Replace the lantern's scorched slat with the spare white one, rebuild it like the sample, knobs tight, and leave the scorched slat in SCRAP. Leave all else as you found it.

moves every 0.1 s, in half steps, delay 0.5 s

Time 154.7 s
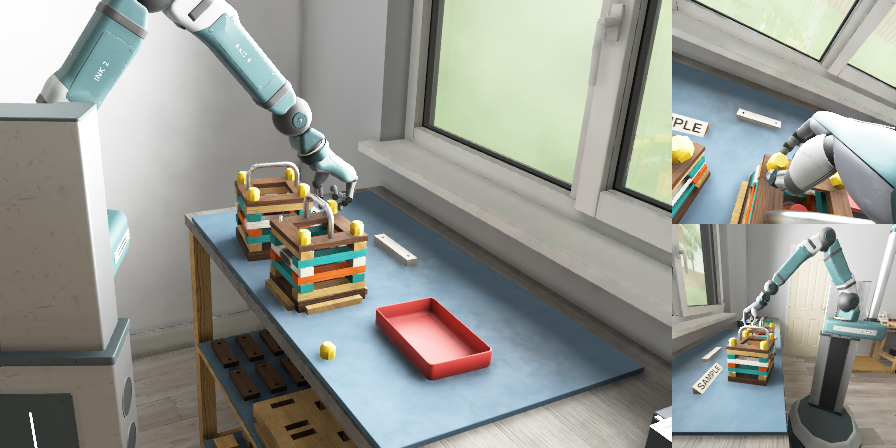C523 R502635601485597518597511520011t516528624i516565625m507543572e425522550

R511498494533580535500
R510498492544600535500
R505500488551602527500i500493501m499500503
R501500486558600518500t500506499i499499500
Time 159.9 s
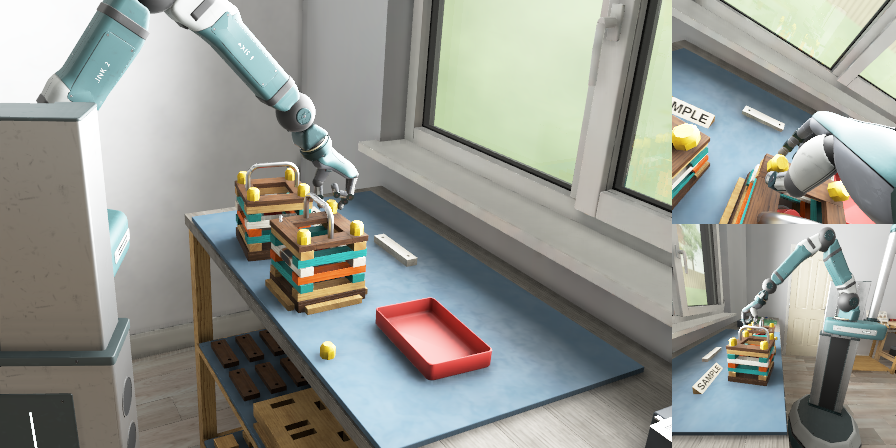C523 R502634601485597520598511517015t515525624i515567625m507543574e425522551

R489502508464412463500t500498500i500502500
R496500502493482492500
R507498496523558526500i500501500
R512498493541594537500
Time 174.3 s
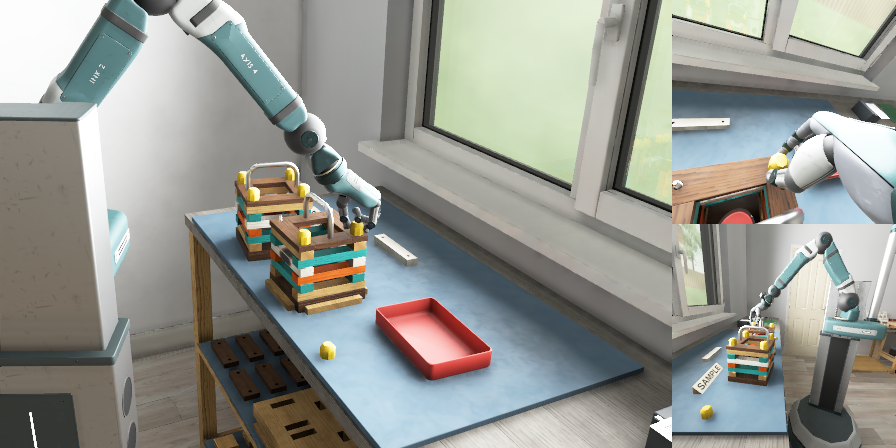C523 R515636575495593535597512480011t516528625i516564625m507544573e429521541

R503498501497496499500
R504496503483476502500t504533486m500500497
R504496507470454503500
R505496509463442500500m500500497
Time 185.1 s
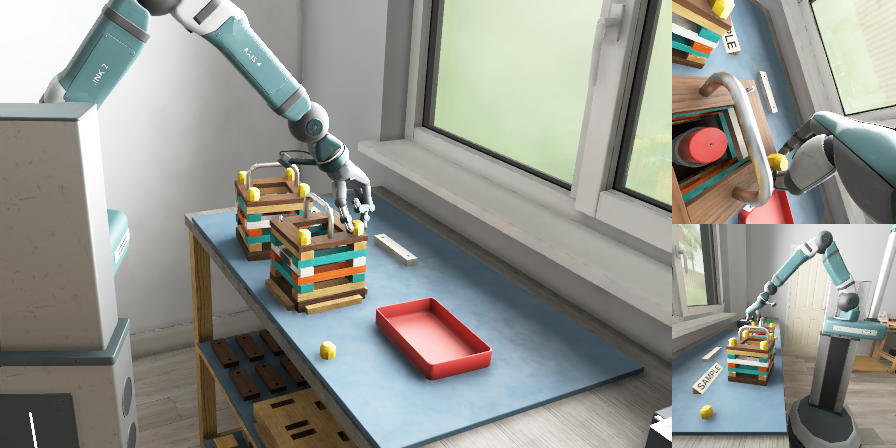C523 R515635575517594469566512575016t515525625i515568625m507544573e429522544

R505498488553602521500t500508499i500494500
R499500487558602509500i501489500
R497502486554586502500t501502499i501492500
R500500496512518500500t502512497i502492497m499500499
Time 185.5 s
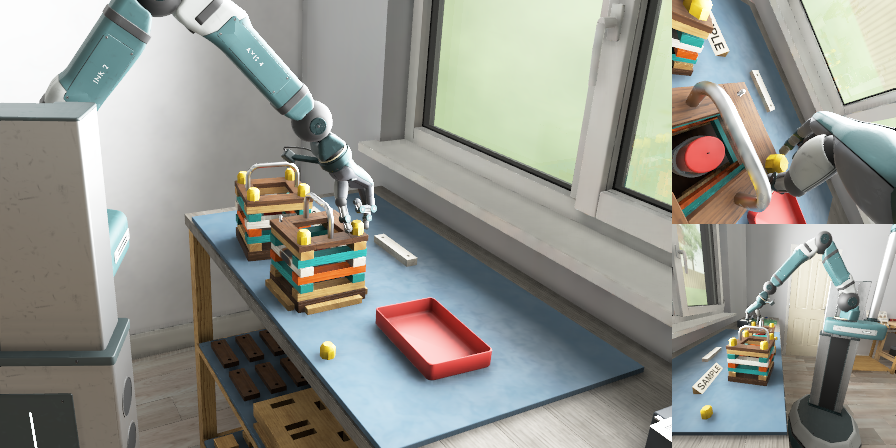C523 R515635575504597477579511561019t515523625i515570625m507544574e429522544

R504498507463444500500t504528490i504477490m500500497
R502498512444406494500t505541481i506464480
R499498514444398485500t503530489i504474489
R493500513447396474500t501510498i501492498m500500501
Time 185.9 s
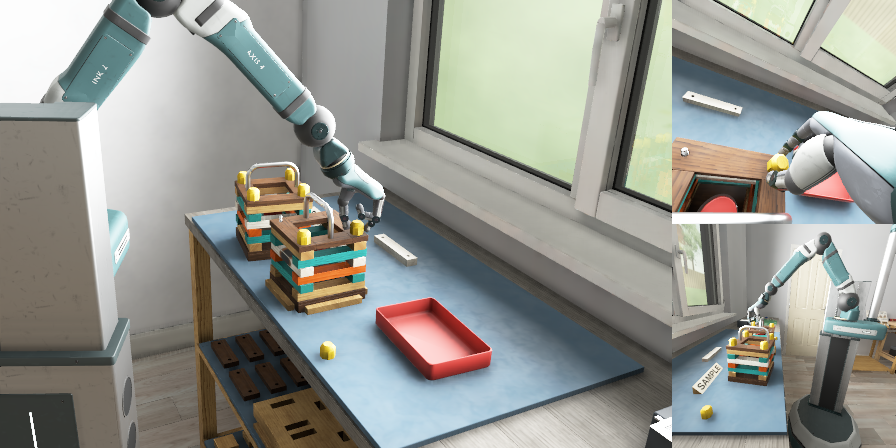C523 R515635575490597523599511496013t514526625i515566626m507543574e430522542

R492500511456412469500t500498500i498502501m500500502
R497500504492482493500t501497500i499504501
R507498496528556521500i499503500
R509500491548594529500t500499500
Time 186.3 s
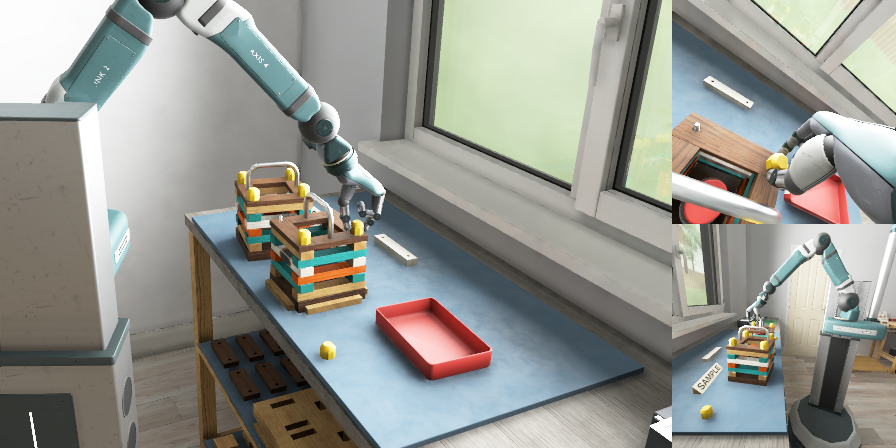C523 R515636575489599496594511532010t515528624i517563624m507544572e431523542

R505500488553602521500t500501500i498496500m499500501
R499500487558602509500t500501500i499496500
R498500488554586502500
R498500496512518500500t501508499i501492498
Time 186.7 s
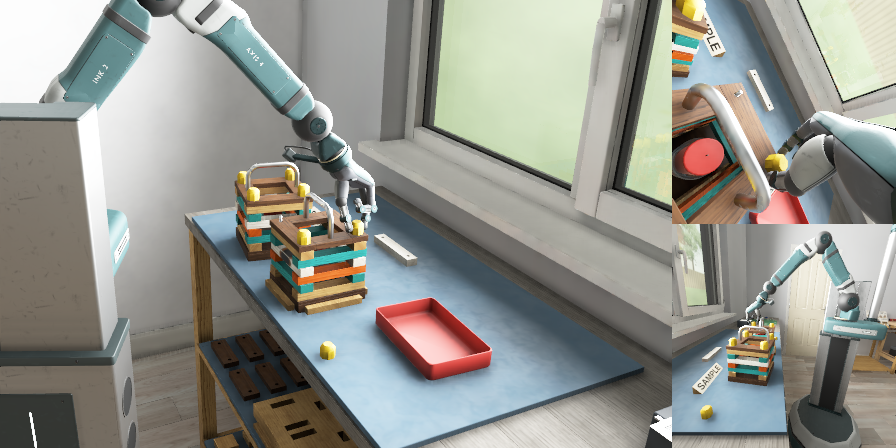C523 R515635575504597478579511560015t515525624i517566626m507543573e430522544

R502498508463442500500t502524493i504477492m500500497
R502498512444406494500t504537484i507464482
R498500513444398485500t503532488i505469486m500500498
R492500511447398474500t501511497i501491497m500500501
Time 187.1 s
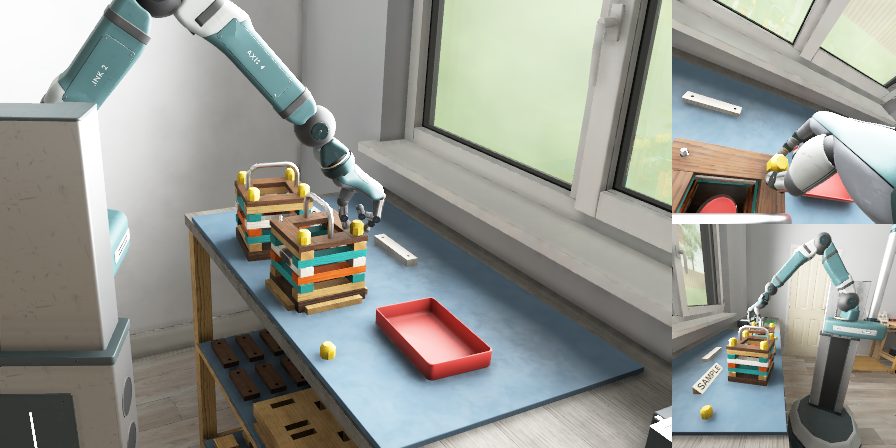C523 R515635575490597523599511496015t515524624i515565626m506543574e430522542

R491500509457414471500t500498500i499503500m500500502
R497500504492482493500t500496500i499505500m500500502
R507500496528556521500
R509500491548594529500i500503500
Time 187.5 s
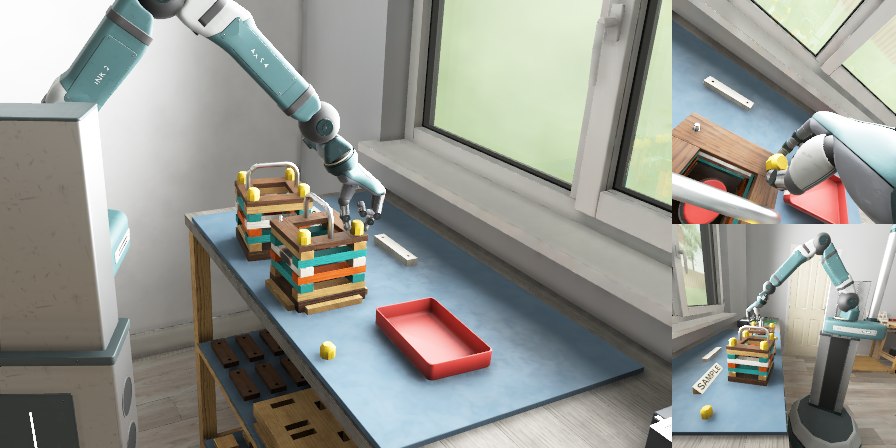C523 R515635575490599495594511533011t516527624i516563625m506543572e431523543

R505500488554602520500t499506500i499496500m500500501
R499498487558602509500t499506500i499496500
R497500486554586502500t500501500i500496500
R500500496510516501500t501508498i501493498
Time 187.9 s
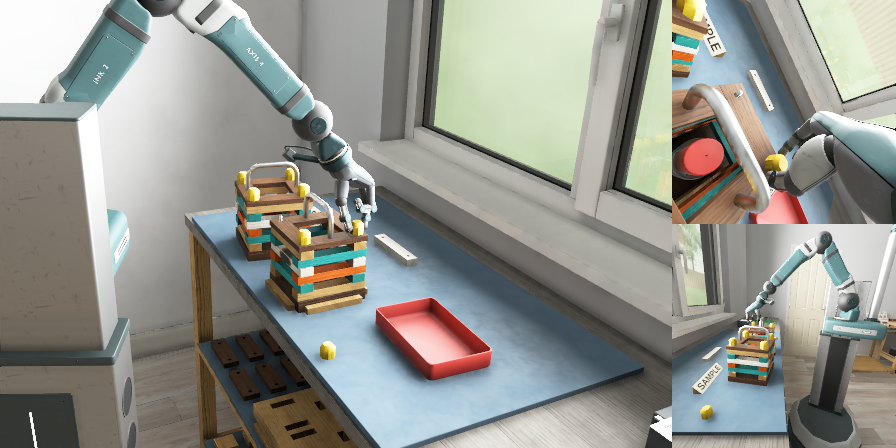C523 R515635575504597477579511561016t516524624i516566625m506543574e429522544

R504500507463444500500t503524492i504478492m500500497
R502500512444406494500t504538484i506465483
R499498514444398485500t503532487i505470486m500500498
R493500513447398474500t501511497i501490497m500500501
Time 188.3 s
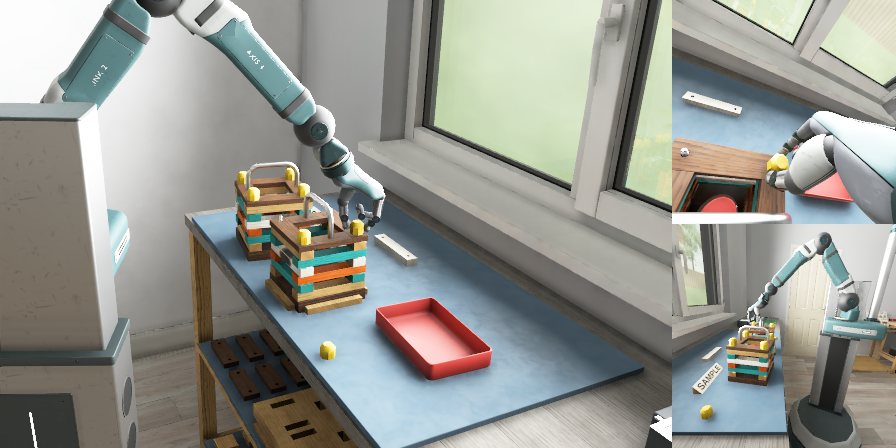C523 R515635575490597523599511496014t514526625i515566626m506543574e430522542

R491500509457414471500t500498500i499503500m500500502
R497500504492482493500t500496500i499505500m500500502
R505500497528556521500
R509500491548594529500
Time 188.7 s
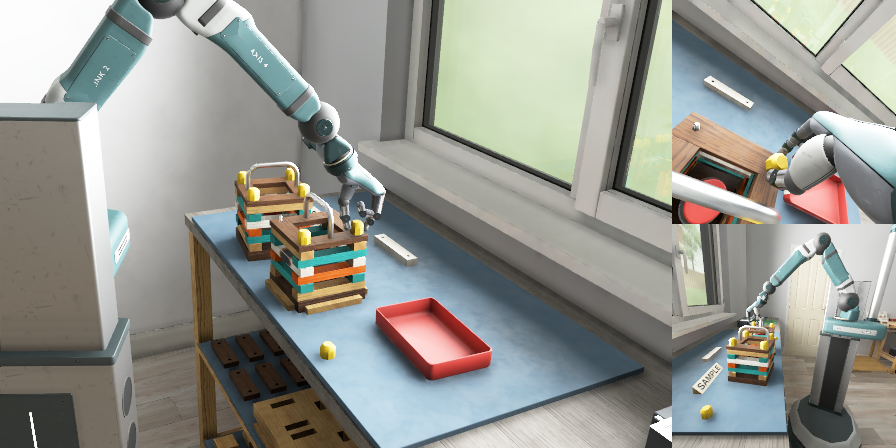C523 R515635575490599495594511533011t515528624i516563625m506543572e431523542

R505500488554602520500t500506500i500496501
R499498487558602509500i500492501
R497500486554586502500t500504500i500499500
R501500497510518501500t502517495i502486494m500500498
